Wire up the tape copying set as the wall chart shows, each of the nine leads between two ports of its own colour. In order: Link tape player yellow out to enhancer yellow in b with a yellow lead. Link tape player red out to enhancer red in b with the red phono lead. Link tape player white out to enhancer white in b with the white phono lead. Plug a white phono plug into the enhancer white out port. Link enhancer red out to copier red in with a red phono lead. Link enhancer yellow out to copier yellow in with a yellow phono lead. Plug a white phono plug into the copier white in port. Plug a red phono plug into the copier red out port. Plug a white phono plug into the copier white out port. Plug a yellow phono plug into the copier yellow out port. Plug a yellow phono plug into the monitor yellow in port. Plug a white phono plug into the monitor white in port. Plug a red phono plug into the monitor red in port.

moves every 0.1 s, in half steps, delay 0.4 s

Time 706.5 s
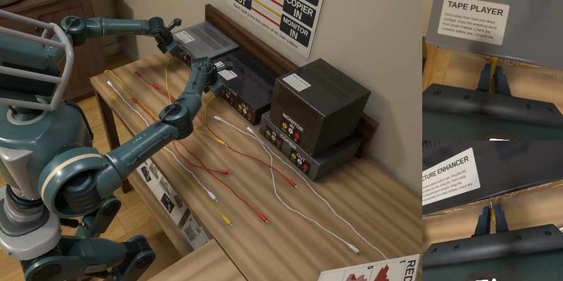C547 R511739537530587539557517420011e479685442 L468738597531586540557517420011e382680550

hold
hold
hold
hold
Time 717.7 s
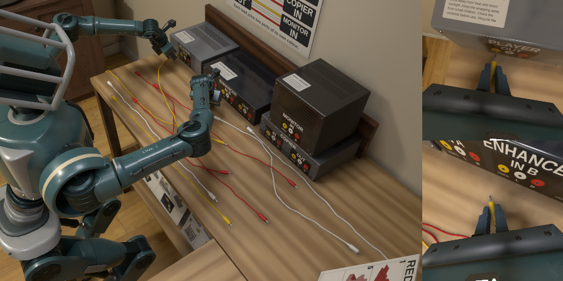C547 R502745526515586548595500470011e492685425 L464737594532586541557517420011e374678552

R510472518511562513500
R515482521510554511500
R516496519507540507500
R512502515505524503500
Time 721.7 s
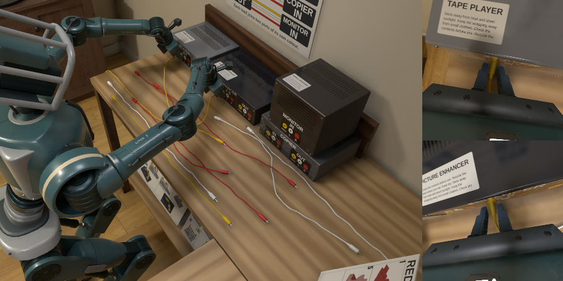C547 R511737536532586540557517420020e481683439 L468737597530587540557517420020e381680551

R496470434496542500503 L472476446496440495503
R500480420494552499500 L474488439496434495500
R501488409492556498500 L475494438497430493500
R503494406491558499500e508468475 L476498436497430493500e528480484
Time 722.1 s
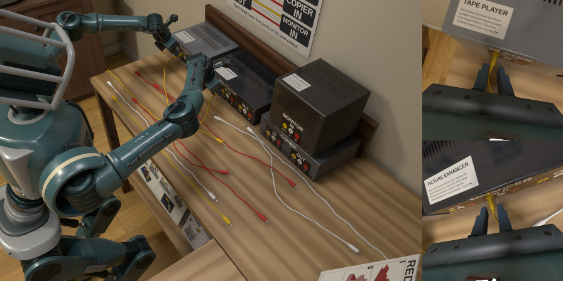C547 R509732532536586537550516415020e483678437 L464730593525587543569515429020e379676551

R506498405491560499500e506474478 L475498438497430493500
R506498405490562501500e506480478 L475496438500430493500
R506498403492562502500 L474498435500430493500
R505498404492560502500 L474498435501430494500
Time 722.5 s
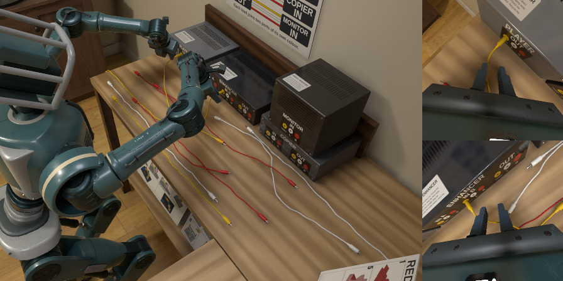C547 R510728514547586517515512402023e486670431 L459728580506587549595511470023e380671549

R504502409491558504500 L475500438501430494500
R502512419492554505500 L477508442503432495500
R502520436493546503500 L480516448503438495500
R503528457495532504500e506510494 L486526461502452497500
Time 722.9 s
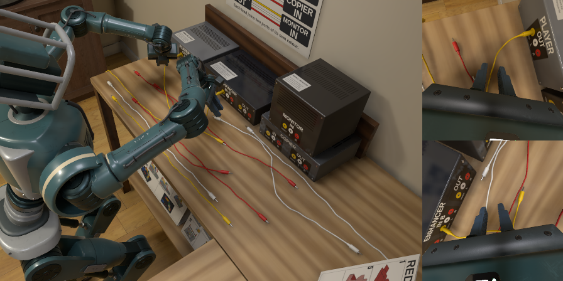C547 R511727494549587491471507404023e488666425 L453727567486587547598505520023e386668546

R500528477496520502500 L491532476501466498500
R501522491499510502500 L496526491500480500500
R498514499500504500500 L499514497
R500506500500502500500 L500508500500498500500
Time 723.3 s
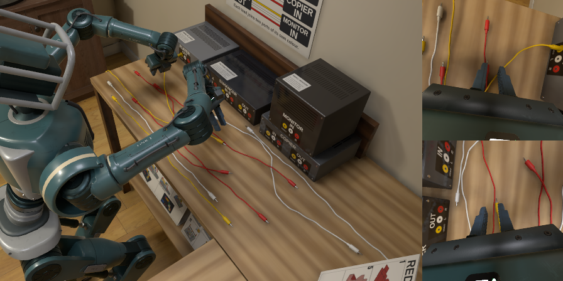C547 R512730479540587471439502421023e491667421 L449729555469587539579501562023e392669544

hold
hold
hold
R506502494500498500495
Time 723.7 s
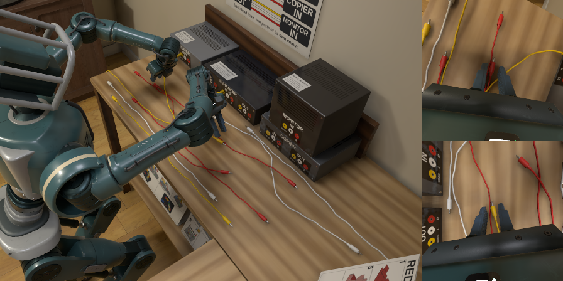C547 R512734477538587467434501425023e492668421 L448734553464587535570500571023e394672543

R511506486500498500486
R520510475
R524514468500498500491
R522520471
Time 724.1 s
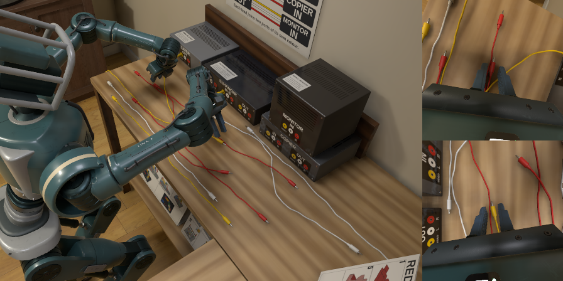C547 R512734477537587467434500425022e492669421 L448734553464587535570500571023e395672543

R518526478500498500500
R510532487
R505534496
R500528500
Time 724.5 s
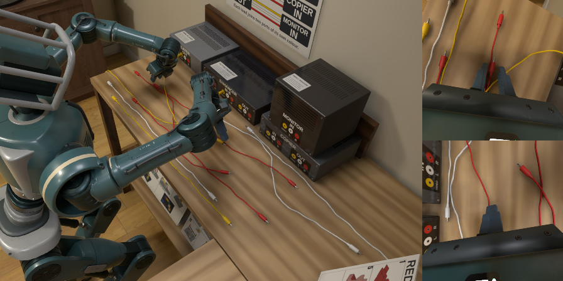C547 R516736471538587468435500424000e494669416 L448734553464587535570500571023e395672543

R502518501
R507508507
R512504515500500500521
R509500512
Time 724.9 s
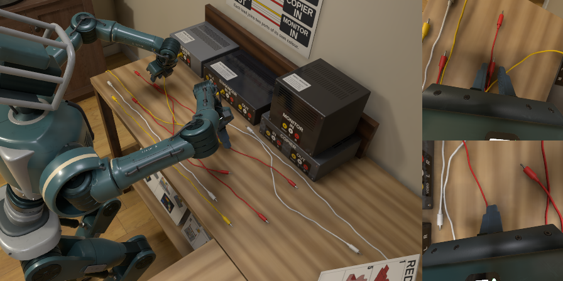C547 R518743469538587468435500424000e496672414 L448734553464587535570500571023e395672543

hold
hold
R499500502
R488500512e493494515
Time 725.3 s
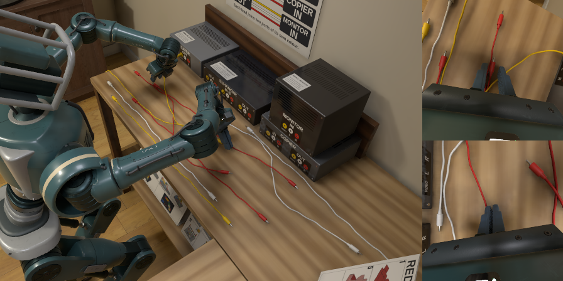C547 R520744471538587468435500424008e495674416 L448734553464587535570500571023e395672543

R476500520
R471498524
R474500524
R479500520
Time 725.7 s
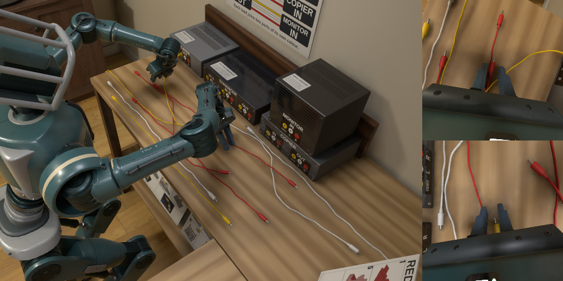C547 R520744471538587468435500424021e495675416 L448734553464587535570500571023e395672543

R481502516
R485504512
R490506508
R495504504
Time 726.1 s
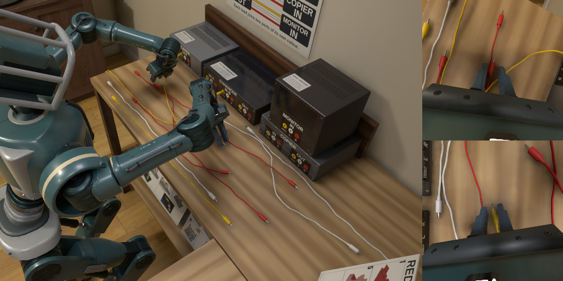C547 R515744476538587468435500424021e493674421 L448734553464587535570500571023e395672543

hold
hold
R496504502500498500479
hold
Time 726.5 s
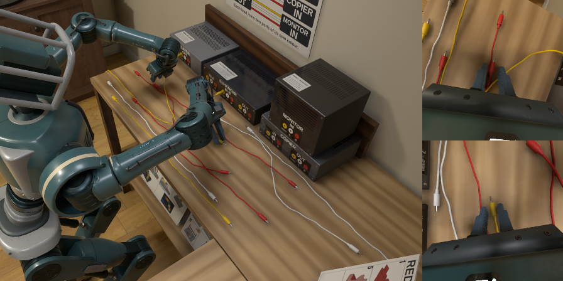C547 R512745478538587468435500424021e492675423 L448734553464587535570500571023e395672543

hold
hold
hold
hold
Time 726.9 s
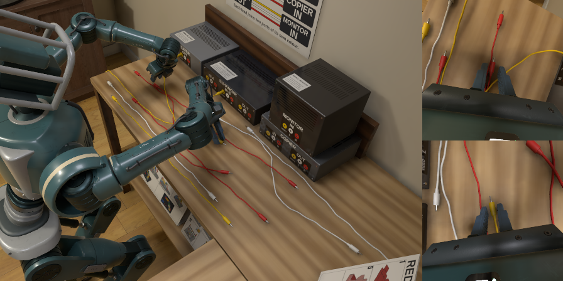C547 R511745478539586467435500424020e492675424 L448734553464587535570500571023e395672543

R503496495
R506488487500502500500
R515480467500504500500
R527476448500508500500
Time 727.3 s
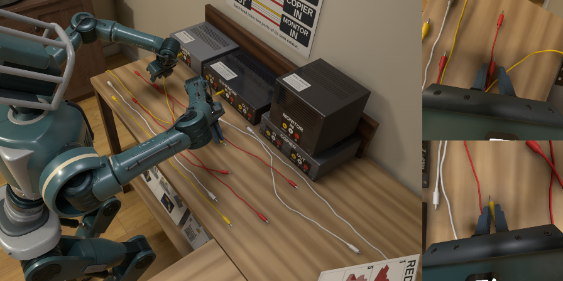C547 R511745478539586468436500423011e492675424 L448734553464587535570500571023e395672543

R541482433500510500500e521480443
R549492424500512500500e521486438
R551496421500512500500e520490433
R552500419499512502500e517496433
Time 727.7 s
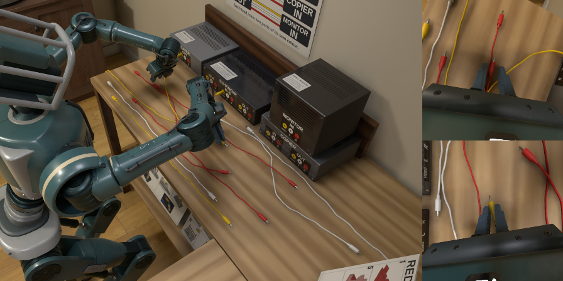C547 R513742474538586467434500425011e493673421 L448734553464587535570500571023e395672543

R560500413497514498500e515498434
R551506424500512500500e513506440
R539512440500508500500e509508454
R530520455500506500500e505508468
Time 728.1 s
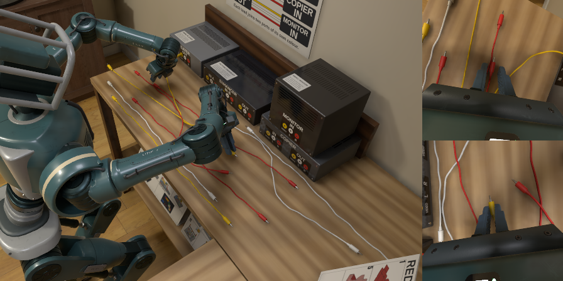C547 R522740459535587465429500430011e498670408 L448734553464587535570500571023e394672543

R518520474
R509514489
R502508497
hold
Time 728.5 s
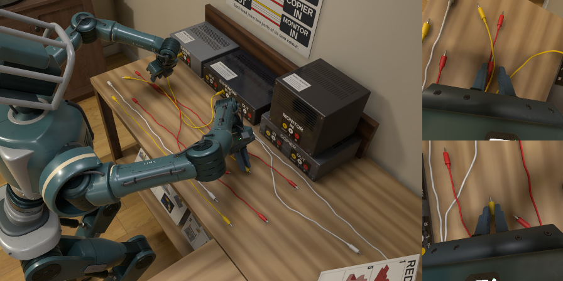C547 R532741445532587462424500436011e500671395 L448734553464587535570500571023e395672543

hold
hold
hold
hold
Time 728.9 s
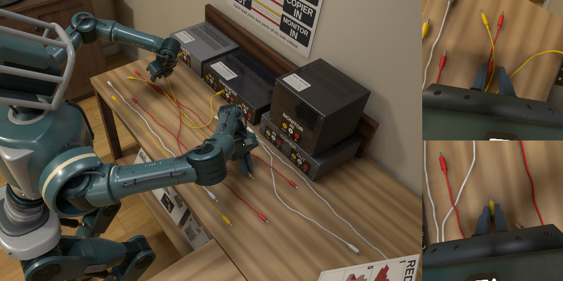C547 R535744441532587462423500437011e501672393 L448734553464587535570500571023e395672543

hold
hold
hold
hold
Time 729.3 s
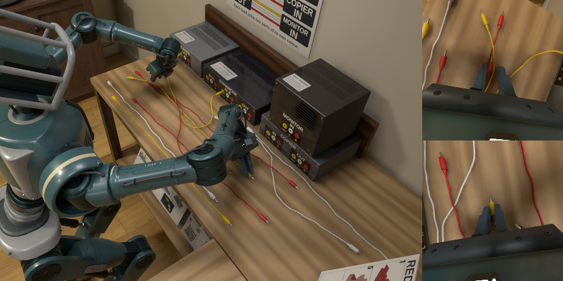C547 R535744441532587462423500437011e501672393 L448734553464587535570500571023e395672543

hold
hold
hold
hold
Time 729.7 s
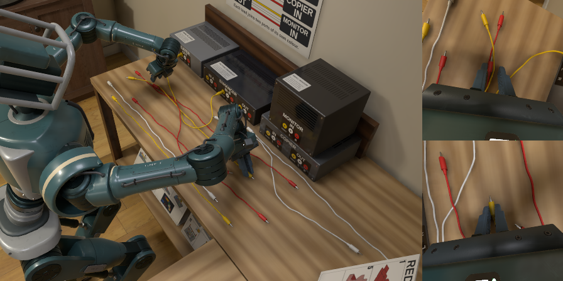C547 R535744441532587462423500437011e501672393 L448734553464587535570500571023e395672543

hold
R500500500500500500512
hold
hold
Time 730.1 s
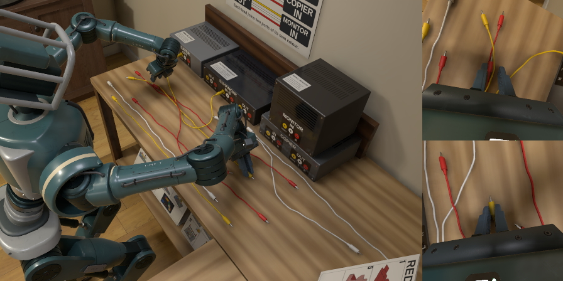C547 R535744441532587462423500437011e501672393 L448734553464587535570500571023e395672543

hold
R500494500 L496500502500498500500
R501486498 L491500504500494500500
R512472496500498500500 L478500510500486500500
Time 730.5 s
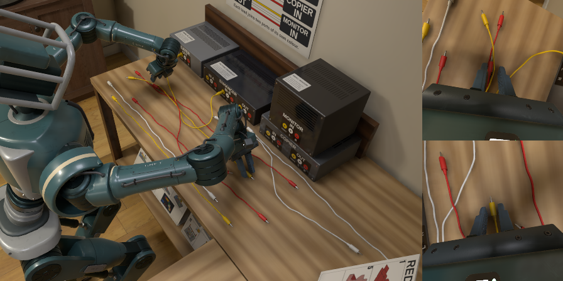C547 R535744441532587462423500437023e501672393 L448734553464587535570500571023e395672543

R529458492500494500500 L462500516500478500500
R554454484500492500500 L449500525500470500500e465490516
R584460474500488500500 L443500528500466500500e461480514
R605472466500486500500 L440500529500464500500e458484514
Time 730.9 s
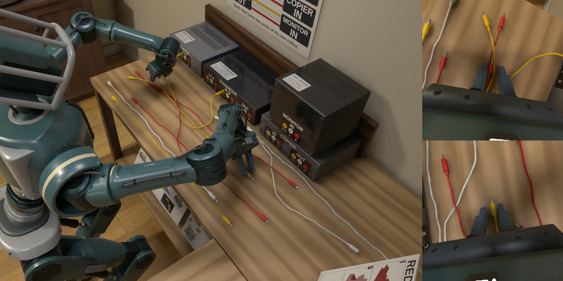C547 R535742441532587462423500436023e501672392 L447734553463587534568500573023e394672543

R612482463500484500500 L441500527500464500500e455498517
R601490468498484499500 L442500526500466500500
R581502475498486499500 L447500526500468500500
R554508484 L457500521500474500500
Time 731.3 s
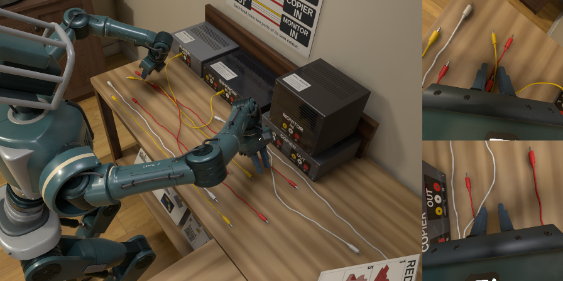C547 R546734438534587464427500432023e500669389 L437734558458587527553500585023e387670546

R526512492501496498500 L473500514500482500500
R508510498 L487500506
hold
hold
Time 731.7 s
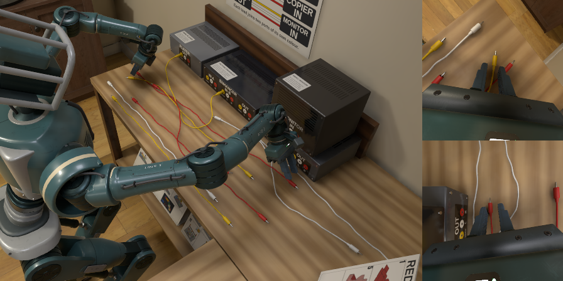C547 R567732431537587467434499425023e501672390 L425734563453587515530500595023e378670550

hold
L500500500500498500500
hold
hold
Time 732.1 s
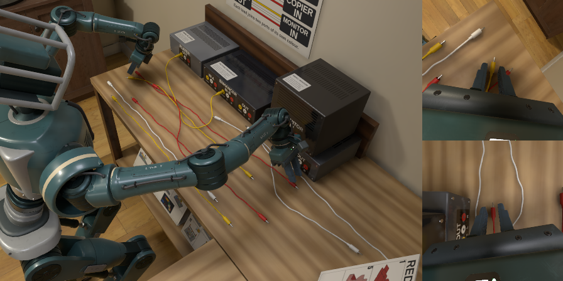C547 R570734430538587468435500424023e501674391 L422734565452587512523500597023e375671551

L498514503500502500500
L496530507
L494544506
L497548505
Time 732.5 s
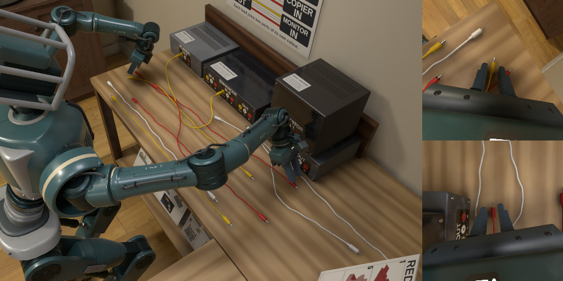C547 R570734430538587468435500424023e501674391 L422734565452587511522500598023e375671551

L498540503500502500500
L499524502
L501510498
hold
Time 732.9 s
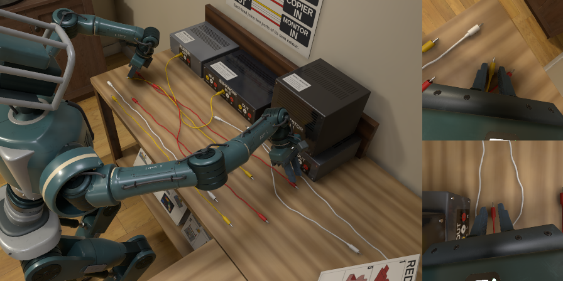C547 R570734430538587468435500424023e501674391 L421741566452587511523500597023e375673551

hold
L501506498500500500478
hold
hold
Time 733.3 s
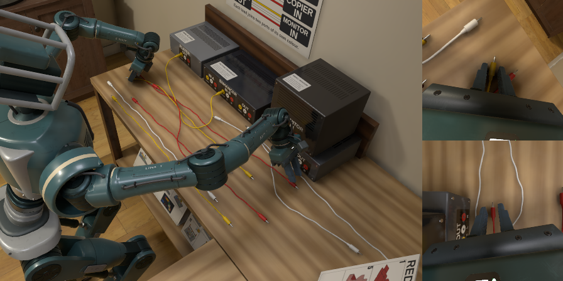C547 R570734430538587468435500424023e501674391 L421745567452587512523499597022e376676552

hold
hold
hold
hold
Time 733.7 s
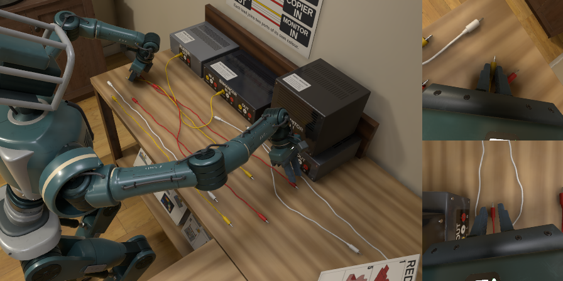C547 R570734430538587468435500424023e501674391 L421745566451586512523500597012e376676552

L501492503500502500500
L503478499500508500500
L507454497500514500500
L508434495500520500500
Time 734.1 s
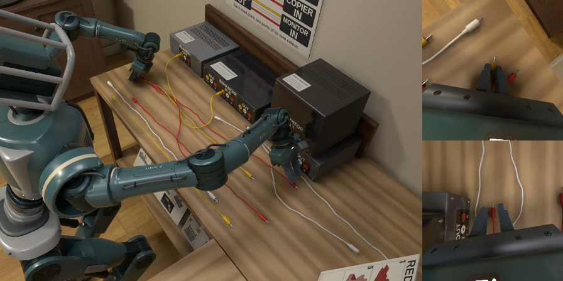C547 R570734430538587468435500424023e501674391 L421745566451586512523500597011e376676552

L508426495500526500500
L501428494500532500500e483458494
L487448487500542500500
L472472481502550501500
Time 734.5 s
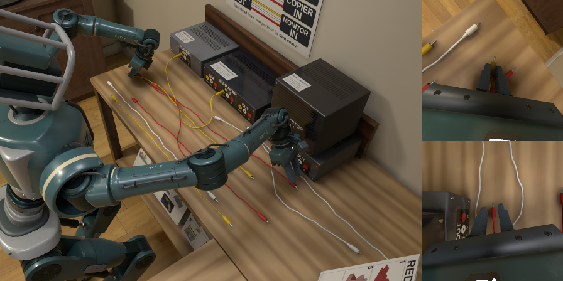C547 R570734430538587468435500424023e501674391 L421740566452586514529500596011e375673551

L466510479500548500500
L473540483500540500500
L487562494499526502500
L502568501499514502500
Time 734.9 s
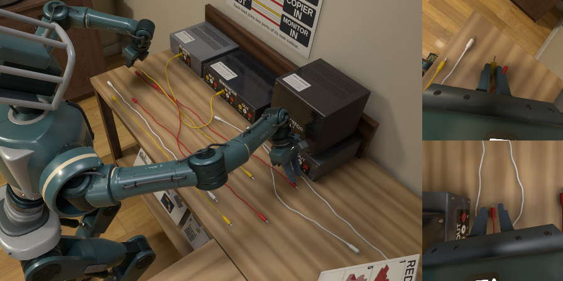C547 R570734430538587468435500424023e501674391 L421726564457587525551500586011e371666551

L507564504
L505552503
L503532502
L502516501
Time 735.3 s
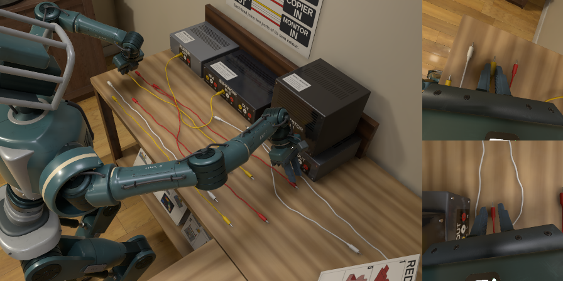C547 R570734430538587468435500424023e501674391 L416732561466586537573500568011e362668552

L502506501
hold
hold
hold
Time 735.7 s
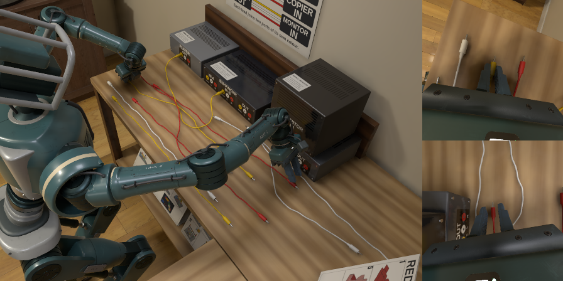C547 R570734430538587468435500424023e501674391 L417744562467586538575500566011e365672553

L498500499500500500512
hold
L500500500
hold
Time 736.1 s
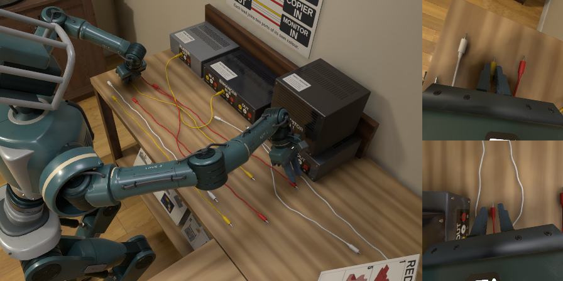C547 R570734430538587468435500424023e501674391 L417744562467586538575500566011e365673553

L500494500
L500486500
L509474496
L523462493500498500500
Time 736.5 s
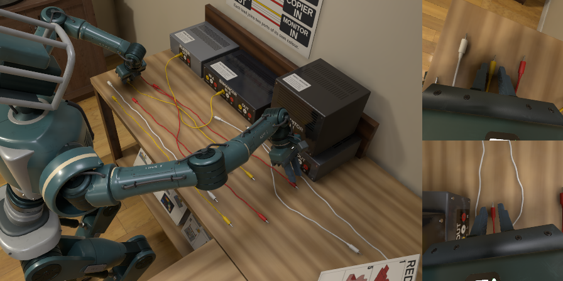C547 R570734430538587468435500424023e501674391 L417744562467586538575500566023e365673553

L543462487e540478489
L563474482500496500500e562480484
L576484479500494500500
L580492476500494500500
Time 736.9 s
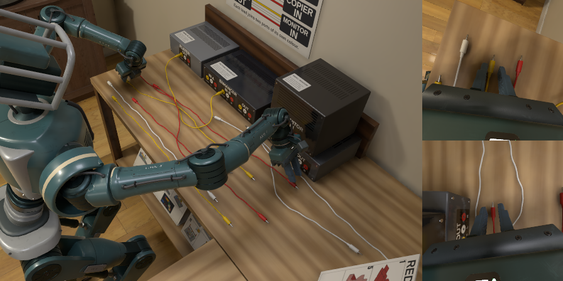C547 R570734430538587468435500424023e501674391 L417741561467587537575500566023e365672553

L580496476501496498500
L577496477499496497500
L564496480498496499500
L541496487
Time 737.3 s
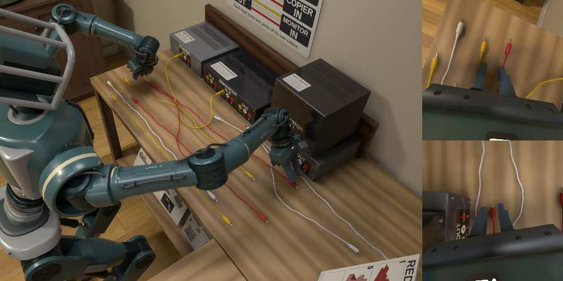C547 R570734430538587468435500424023e501674391 L432735558465586536572500569023e377668550

L522498495
L508500498501500498500
hold
hold
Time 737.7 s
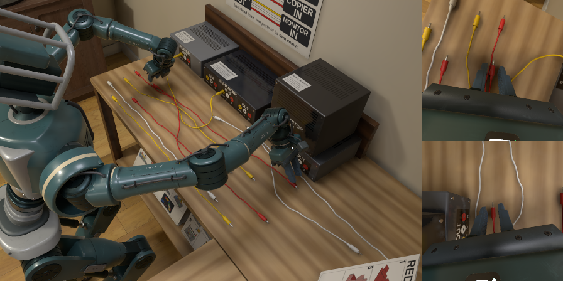C547 R570734430538587468435500424023e501674391 L446734553464587535570500571023e392669544

hold
R500506504500502500500 L494500510500498500495
R499512506500504500500 L486504522500498500486
R496522510500506500500 L478508536500496500500
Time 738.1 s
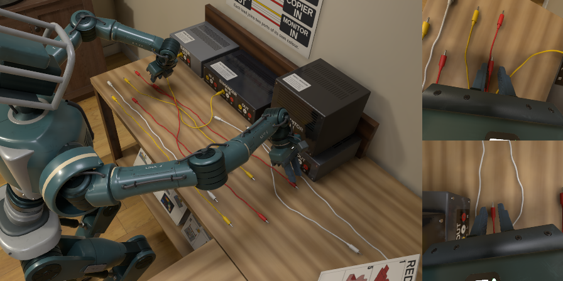C547 R570734430538587468435500424023e501674391 L448734553465587535570500571023e395670542

R498528511500508500500 L471512543500494500491
R499534509 L472518542500494500500
R499532506500504500500 L480526532500496500500
R499528502 L490532517
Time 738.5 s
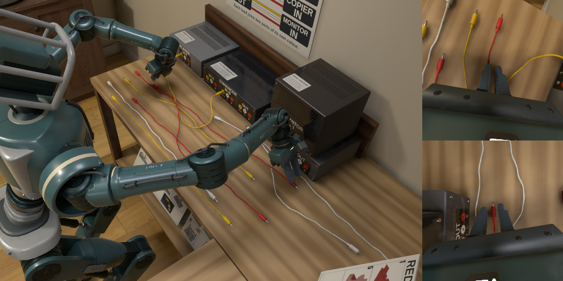C547 R570736431538587467434500425023e501675392 L446735556465587535569500572008e393670543

R500522500e500504507 L495536509
R500516500 L499528502
R500508500 L499518497
L493508489
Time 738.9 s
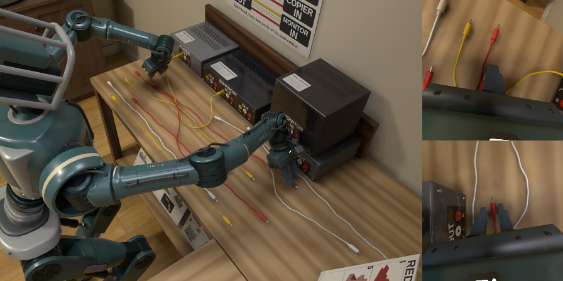C547 R569742433536587466431500427023e501678395 L442738563463587533567500574000e389672546

L484504483500500500521
L487500487
hold
hold
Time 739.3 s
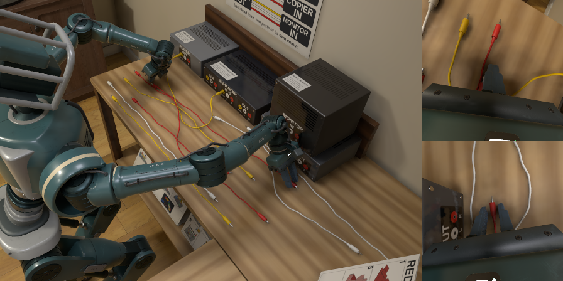C547 R570745433536587465431500428023e501679396 L441744563463587533567500575000e389675547

hold
hold
L504500498
L513500489
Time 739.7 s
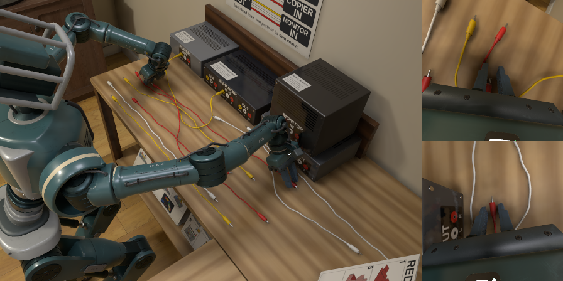C547 R570745433536587465431500428023e501679396 L439744561463587533567499575021e387675548

L524500480
L527500474
L526500476
L522500479
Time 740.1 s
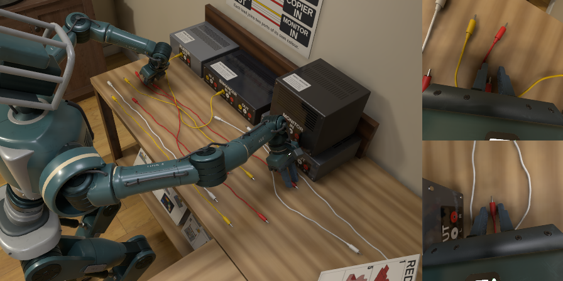C547 R570745433536587465431500428023e501679396 L439744561463587533567499575021e387675547

L519500484
L515504488
L510506492
L506506494
